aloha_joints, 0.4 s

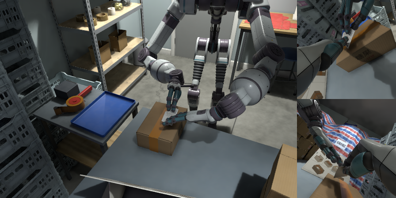R joints 49 33 -40 108 136 42 -103, 833 -137 177, 85 2 -53, 53 1 85, 0, tips 21 52 153, 30 65 155, 6 66 153. L joints 94 13 -63 45 102 -66 -77, 927 -28 120, 13 -17 -98, 3 99 -17, 35, tips 73 -128 92, 37 -178 119, 6 -189 126. Torso joints 450. Base. Camera 1673 34 913, -74 -26 -62, -29 96 -5
[1.645, 0.235, -1.092, 0.784, 1.781, -1.152, -1.337, 0.29, 0.073, -0.128, 0.092, 0.037, -0.178, 0.119, 0.006, -0.189, 0.126, 0.847, 0.569, -0.691, 1.879, 2.374, 0.740, -1.796, 0.00, 0.021, 0.052, 0.153, 0.030, 0.065, 0.155, 0.006, 0.066, 0.153, 0.450, 0.000, 0.000, 0.000]

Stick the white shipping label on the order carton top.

[1.579, 0.289, -1.092, 0.900, 1.756, -1.110, -1.304, 0.29, 0.073, -0.128, 0.092, 0.037, -0.178, 0.119, 0.006, -0.189, 0.126, 0.819, 0.538, -0.685, 1.805, 2.273, 0.688, -1.715, 0.00, 0.025, 0.062, 0.150, 0.029, 0.056, 0.152, 0.006, 0.064, 0.152, 0.450, 0.000, 0.000, 0.000]
